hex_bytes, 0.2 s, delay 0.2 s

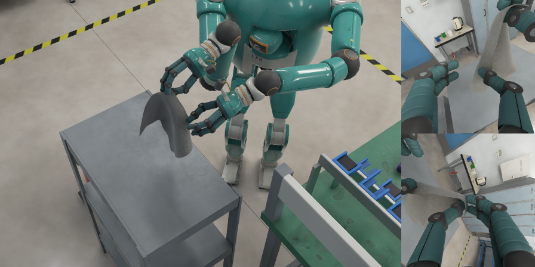R -84 935 914, -71 36 -60, -47 -88 3, 0, tips 0 -10 148, 12 3 145, -12 5 146. L -14 1000 846, -87 38 -31, -20 31 93, 35, tips 0 27 145, 12 -25 147, -12 -25 146. Camera 2152, 1 78 63, 100 -1 0

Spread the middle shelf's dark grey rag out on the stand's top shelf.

800800800800800800FFF800800800800800800800800800800800800800800800B99800800800800800800800800800
